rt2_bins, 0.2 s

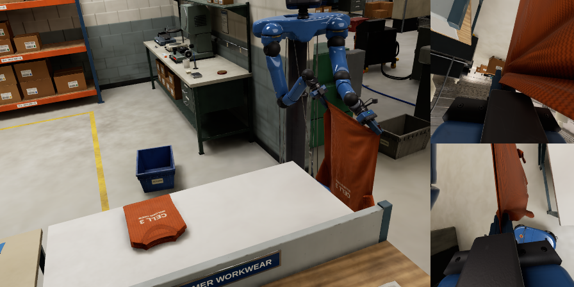R 467 61 1192, 36 47 -80, 31 -87 -37, 7. L 878 205 1194, 68 46 -57, -61 79 -9, 7. Base. Camera 2524 -588 2022, -89 -2 -45, 1 100 -8

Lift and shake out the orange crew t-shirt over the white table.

0 128 128 128 128 128 128 255 128 128 128 128 128 128 255 128 128 128
